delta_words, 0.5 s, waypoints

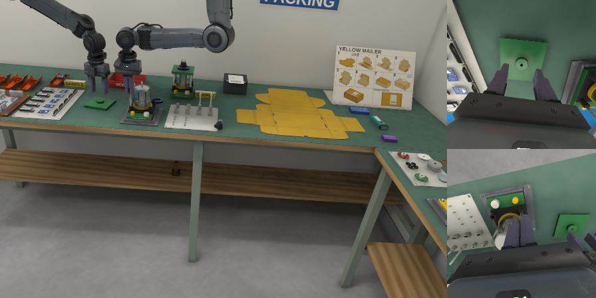R -332 569 1362, 0 100 1, -100 0 -1, 6. L -495 631 1482, 0 100 0, 97 0 -26, 50. Base. Camera 1501, 4 51 86, 100 -9 0

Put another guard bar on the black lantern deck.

R down 11 away 1 tipaway 0 open 15 L right 0 B500500500
